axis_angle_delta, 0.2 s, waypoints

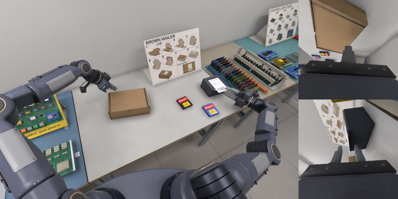R 540 -587 879, 79 60 -9, -9 -3 -100, 35. L 619 84 948, 18 -50 -85, 94 34 0, 0. Base. Head -10 52. Camera 47 -15 1544, 61 -11 -79, -17 -98 0

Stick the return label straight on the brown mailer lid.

right position: 1.1 0.8 -0.3; rotation: -0.62 -0.77 -0.15 1.6; gripper: 0.0
left position: 0.0 0.0 0.0
base: 0.0 0.0 0.0
head: -0.1 0.0
